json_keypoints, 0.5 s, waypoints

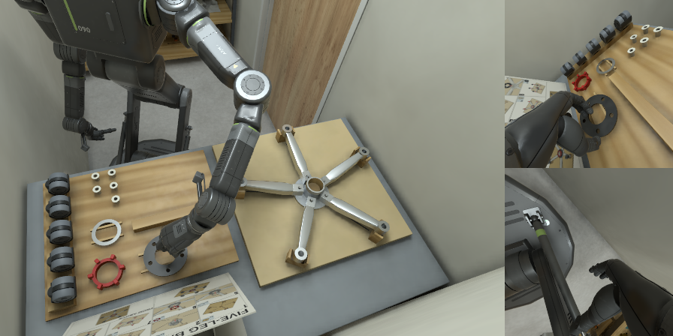R -42 -210 488, -65 53 -54, 3 -69 -72, 96, tips 15 -12 123, 21 106 124, 4 106 125, -12 107 122, -28 104 102. L 533 372 910, -2 4 -100, -49 87 5, 44, tips 15 -18 124, 23 -77 126, 6 -77 125, -10 -40 66, -22 -39 60. Base. Camera 812 534 1776, -55 -1 -84, -19 98 11
{"right": {"points": [36.4, -274.5, 553.0, -43.7, -170.5, 530.3, -39.8, -250.5, 446.4], "thumb": [15.1, -12.1, 123.1], "index": [21.1, 105.7, 124.2], "middle": [4.0, 106.4, 125.3], "ring": [-12.5, 106.7, 121.6], "little": [-28.0, 104.4, 102.2]}, "left": {"points": [536.3, 366.9, 1030.0, 517.6, 399.6, 911.7, 549.1, 344.1, 908.6], "thumb": [15.0, -17.7, 124.4], "index": [23.4, -76.7, 125.6], "middle": [6.4, -76.5, 125.2], "ring": [-9.8, -40.1, 65.6], "little": [-21.5, -38.6, 59.7]}, "base": [0.0, 0.0, 0.000]}

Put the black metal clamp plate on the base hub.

{"right": {"points": [36.4, -274.6, 552.9, -43.7, -170.5, 530.3, -39.9, -250.5, 446.4], "thumb": [14.9, -12.0, 123.1], "index": [21.1, 105.6, 124.3], "middle": [3.9, 106.3, 125.3], "ring": [-12.6, 106.7, 121.6], "little": [-28.2, 104.3, 102.2]}, "left": {"points": [535.6, 364.1, 961.6, 516.4, 397.5, 843.5, 548.0, 342.0, 840.0], "thumb": [15.0, -17.9, 124.4], "index": [23.4, -76.6, 125.6], "middle": [6.4, -76.5, 124.5], "ring": [-9.8, -40.3, 65.7], "little": [-21.3, -38.6, 59.8]}, "base": [-0.2, 0.1, 0.000]}
